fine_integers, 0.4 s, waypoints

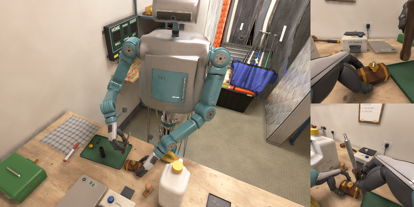R 418 -163 1073, 1 57 -82, 100 -1 0, 13, tips 16 32 125, 21 61 125, 4 59 125. L 441 -83 933, 2 -67 -74, -100 -3 0, 50, tips 15 -12 125, 20 -78 126, 5 -78 126. Base. Camera 910 142 1829, -74 -20 -64, -27 96 1
41783,-16312,107340,-18803,-18687,-5936,1263,1591,3205,12459,2103,6077,12517,439,5859,12518,44138,-8278,93294,18233,-17687,7051,5045,1543,-1237,12472,2003,-7769,12568,539,-7795,12557,0,0,0

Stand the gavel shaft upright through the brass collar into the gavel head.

43568,-12392,108329,-16975,-16956,-7946,0,1616,3999,12259,2078,5635,12373,420,5634,12458,44133,-8178,93075,18261,-17686,7013,3584,1347,-2835,12272,2002,-6867,12468,557,-7289,12457,-15,3,-1
